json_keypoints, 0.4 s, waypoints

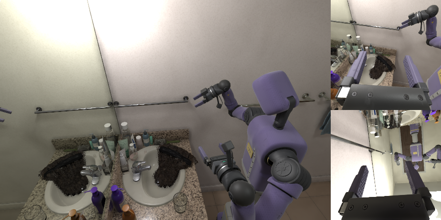R 301 -337 1350, 83 2 -56, -1 100 1, 68. L 292 113 1442, 29 -95 -7, -95 -29 -8, 68. Camera 409 561 1923, 7 -82 -57, -100 -5 -5
{"right": {"points": [201.2, -338.6, 1417.6, 301.2, -380.6, 1350.0, 299.9, -292.6, 1350.7]}, "left": {"points": [257.0, 227.9, 1451.0, 250.1, 100.8, 1439.0, 334.2, 126.1, 1445.7]}}

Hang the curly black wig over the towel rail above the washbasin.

{"right": {"points": [238.1, -318.8, 1281.3, 329.2, -372.1, 1209.2, 338.3, -284.6, 1209.7]}, "left": {"points": [257.1, 228.1, 1450.7, 250.3, 101.0, 1438.9, 334.3, 126.3, 1445.6]}}
